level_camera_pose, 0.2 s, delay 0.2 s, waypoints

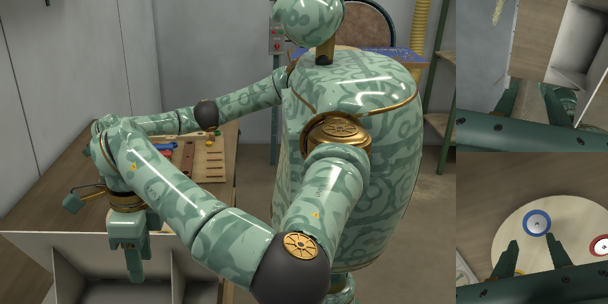R -332 661 1047, 0 100 0, 11 0 99, 47. L -153 473 538, 1 100 0, 5 0 100, 44. Base. Camera 769, -1 45 89, 100 2 0
R417665512500600500511500599047 L462618384501600500505500600044 B500500500

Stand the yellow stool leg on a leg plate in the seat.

R417666512 B498463508
